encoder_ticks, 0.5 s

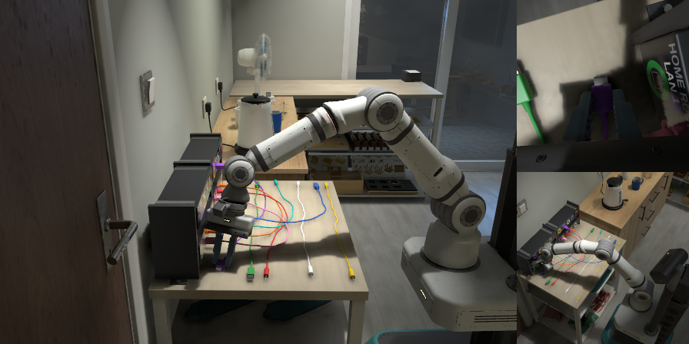R joints -12 37 79 12 50 -70, 710 177 18, 20 21 -96, 95 -27 14, 20. Torso joints 275. Base. Camera 637 1154 624, -2 -93 -36, -100 2 -1
1909,2467,2952,2183,2618,1254,20,275,0,0,2048

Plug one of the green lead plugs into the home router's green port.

1877,2469,2941,2172,2622,1292,0,275,0,0,2048
